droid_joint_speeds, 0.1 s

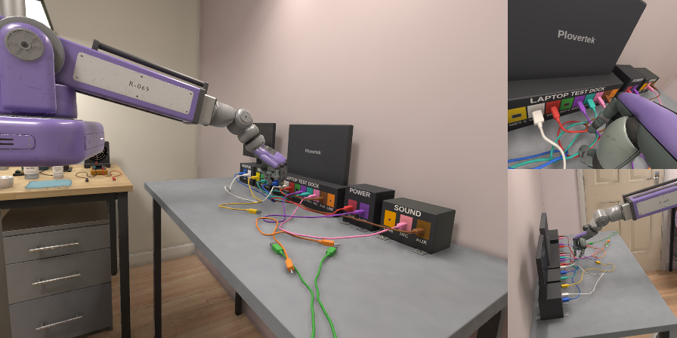R joints -10 77 20 -24 -44 68, 660 77 83, 17 24 -95, 78 -63 -2, 6, tips 15 29 122, 16 66 123, 6 36 87, -9 31 78, -19 32 70. Torso joints 682. Base. Camera 285 -716 248, 35 93 -14, 94 -34 5

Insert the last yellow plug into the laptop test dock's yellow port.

[-0.24, 0.02, 0.020, -0.44, -0.56, 1.05, 0.93, 0.000, 0.000, 0.000, 0.000, 0.000, 0.000, 0.000, 0.000, 0.000, 0.000, 0.000, 0.000, 0.000, 0.000, 0.000, 0.000, 0.000, 0.000, 0.00]
